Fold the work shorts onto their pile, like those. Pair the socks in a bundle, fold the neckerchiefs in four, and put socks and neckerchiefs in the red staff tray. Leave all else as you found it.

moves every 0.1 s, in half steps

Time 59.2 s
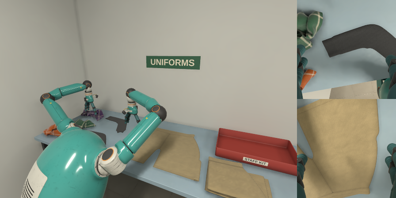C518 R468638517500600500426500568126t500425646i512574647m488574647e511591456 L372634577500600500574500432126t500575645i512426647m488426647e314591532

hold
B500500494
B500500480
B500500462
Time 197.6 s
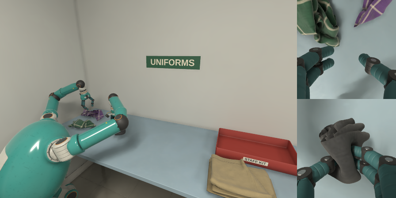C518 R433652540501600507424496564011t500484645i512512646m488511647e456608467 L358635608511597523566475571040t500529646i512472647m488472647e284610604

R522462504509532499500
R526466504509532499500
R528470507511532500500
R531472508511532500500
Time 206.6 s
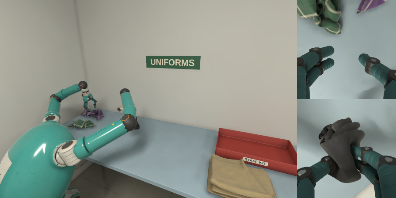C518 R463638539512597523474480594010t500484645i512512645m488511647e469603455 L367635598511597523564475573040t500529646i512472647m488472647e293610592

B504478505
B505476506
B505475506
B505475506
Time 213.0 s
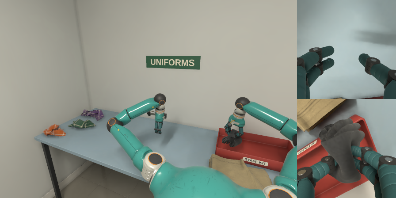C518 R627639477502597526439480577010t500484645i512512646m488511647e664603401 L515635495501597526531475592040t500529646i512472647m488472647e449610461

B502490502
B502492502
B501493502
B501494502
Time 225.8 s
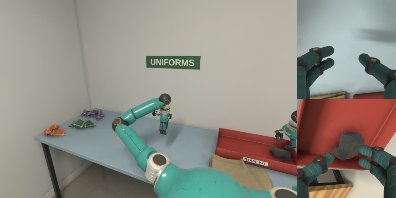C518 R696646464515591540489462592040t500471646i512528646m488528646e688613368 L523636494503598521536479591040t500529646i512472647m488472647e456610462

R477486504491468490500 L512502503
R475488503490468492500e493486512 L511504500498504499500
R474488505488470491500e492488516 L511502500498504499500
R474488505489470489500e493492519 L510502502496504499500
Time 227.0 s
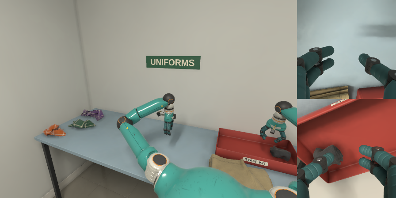C518 R678640467511596527424490564040t500471646i512528646m488528646e683609381 L531638495505599515542484589040t500529646i512472647m488472647e462610466

R465496508491468490500 L512502503496504499500
R467498508490468492500 L512504503498504499500
R467498506490468492500e486488518 L510504502498504499500
R465500508492468493500 L510502502
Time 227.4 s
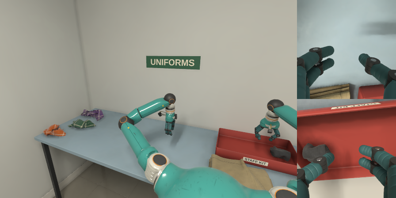C518 R671640468511597524412499547040t500471646i512528646m488528646e681607385 L533639495506599513545486588040t500529646i512472647m488472647e464611468

R463500507493466495500 L511502500497504501500
R462500509493466495500 L513502501
R460502510493466495500 L513504501
R455502510495466496500 L513504501500502500500
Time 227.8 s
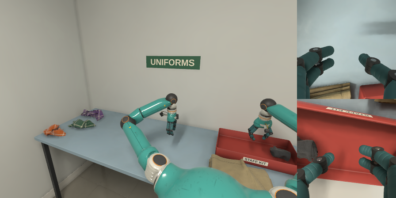C518 R662640470509597521402505520040t500471646i512528646m488528646e678607390 L536639495506599511547487588040t500529646i512472647m488472647e467611470

R455502510494466498500 L513502501500504500500
R454502512493466497500 L512502503498504499500
R452502513493466495500 L512502503498504499500
R449502514495466496500 L512504503
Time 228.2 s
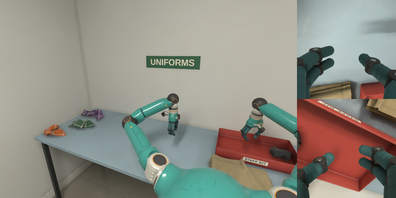C518 R651641473507598519401508494040t500471646i512528646m488528646e675607395 L539640496506599510549488586040t500529646i512472647m488472647e469612471

R447504514494466498500e478496528 L513504501499504502500
R447506516494468498500e475496531 L513504501
R444506517495466496500e472496532 L511502500500502500500
R442506516493466495500 L510502502498502499500
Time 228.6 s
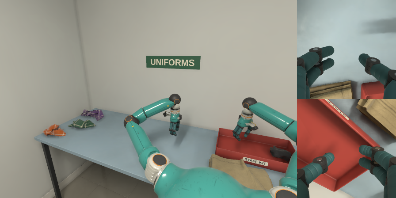C518 R641642476505599516405510472040t500471646i512528646m488528646e669606402 L541641496506599510551489585040t500529646i512472647m488472647e471612472

R440506517493466495500 L513502501498504499500
R440506517495466496500 L513504501
R439508519494466498500 L513504501499504502500
R437508518494466498500 L513502501
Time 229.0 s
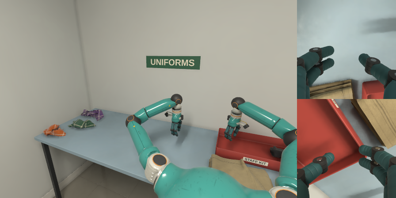C518 R628643479505599513416511448040t500471646i512528646m488528646e661607410 L544641496506599508553490584040t500529646i512472647m488472647e474612474

R436508520493466495500 L512502503500504500500
R434508519493466495500e450498534 L512502503498504499500
R433510519495466496500e448496533 L513504501
R434512519495468496500e447500531 L513504501500502500500
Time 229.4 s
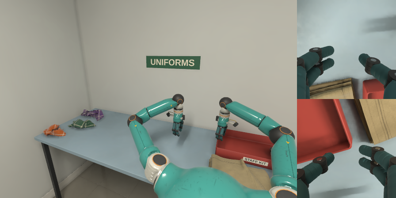C518 R613645484505599509432510427040t500471646i512528646m488528646e651606418 L546642496506600507555491583040t500529646i512472647m488472647e476612475

R439512519495470496500e445502530 L510504502500502500500
R446510517494474498500 L508502501500502500500
R459508512496480499500 L506500500500502500500
R473504509498486499500 L506500500
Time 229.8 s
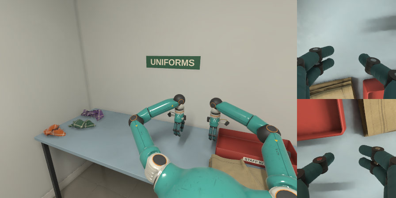C518 R601647487506600506449508414040t500471646i512528646m488528646e640607424 L548642496506600507557491582040t500529646i512472647m488472647e478613476

R486502503
hold
hold
hold
hold
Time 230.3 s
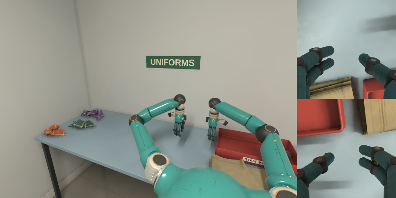C518 R600647487506600506450508414040t500471646i512528646m488528646e638607424 L549642496506600507557491582040t500529646i512472647m488472647e478613476

B500502500
B500503501
R499500502 B501505501
B501507501
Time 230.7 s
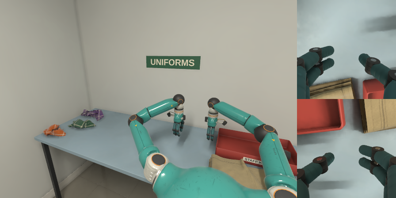C518 R598647488505600506450508414040t500471646i512528646m488528646e637607425 L547642497506600507556491582040t500529646i512472647m488472647e477613476

B501509501
B501510501
B502512502
B502513502
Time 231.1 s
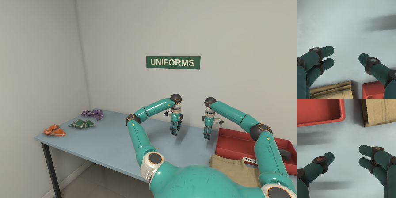C518 R595647491505600506451508413040t500471646i512528646m488528646e633607428 L543642499506600507556491582040t500529646i512472647m488472647e473613478

B502515502
B502517503
B503518503
B503519503
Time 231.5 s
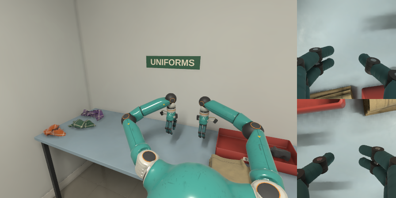C518 R586647496505600506451508413040t500471646i512528646m488528646e627607432 L535642504506600507555491583040t500529646i512472647m488472647e466613482

B503521503
B503523504
B503524504
B503526504
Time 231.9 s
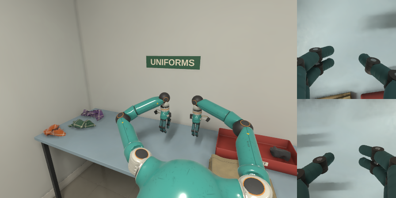C518 R576647502505600506452508412040t500471646i512528646m488528646e618607439 L525642509506600507554491583040t500529646i512472647m488472647e456613486

B504527504
B504528504
B504529504
B504531505
